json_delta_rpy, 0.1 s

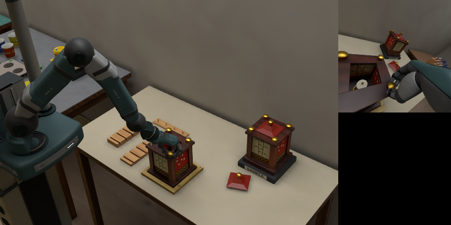R 395 401 187, -9 13 -99, 81 58 0, 16, tips 16 32 123, 24 63 125, 6 63 124. Base. Camera 1257 -616 1361, -52 62 -59, 80 60 -7

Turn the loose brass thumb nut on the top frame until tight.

{"arm": {"position": {"x": -0.8, "y": 0.0, "z": 0.4}, "rotation": {"roll": 3.4, "pitch": 1.8, "yaw": -5.0}, "grip": 0.01, "index": {"index_x": 0.3, "index_y": -0.9, "index_z": 0.2}}}
